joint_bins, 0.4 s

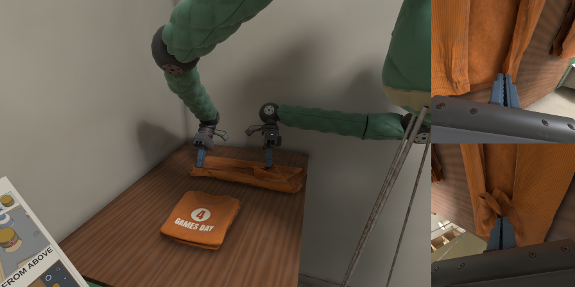R joints 11 26 -28 98 61 -100 -11, 580 -159 43, -35 42 -83, 58 -60 -55, 2. L joints 70 0 -119 49 88 -92 -96, 792 17 28, -30 54 -79, -38 69 61, 3. Torso joints 943. Base. Camera 26 562 501, 71 -59 -38, -65 -76 -4

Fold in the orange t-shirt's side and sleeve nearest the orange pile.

128 128 128 128 128 128 127 0 128 128 128 127 128 128 127 1 128 128 128 128
